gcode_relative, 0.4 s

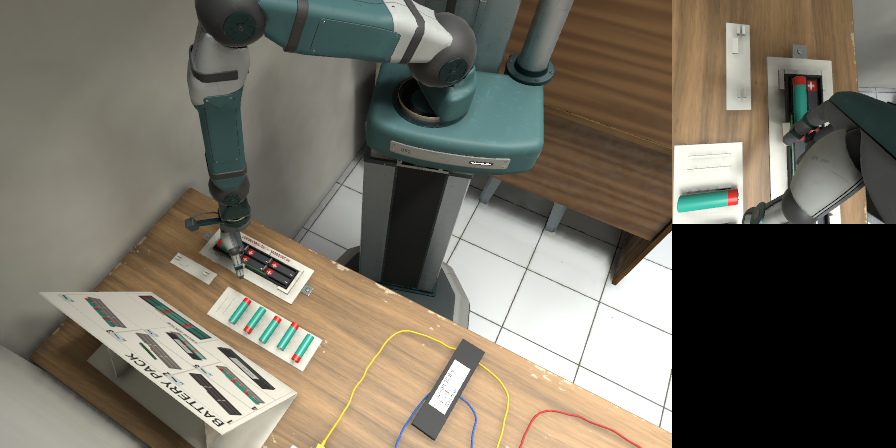R 293 -351 878, 55 25 -80, -67 -44 -60, 50, tips 15 2 124, 15 91 125, 7 44 74. Base. Camera 756 -7 1832, -54 -14 -83, -22 98 -2

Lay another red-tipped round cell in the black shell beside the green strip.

G91 G1 X34.5 Y6.9 Z-2.2 A14.6 B16.9 C-15.8 S51.2
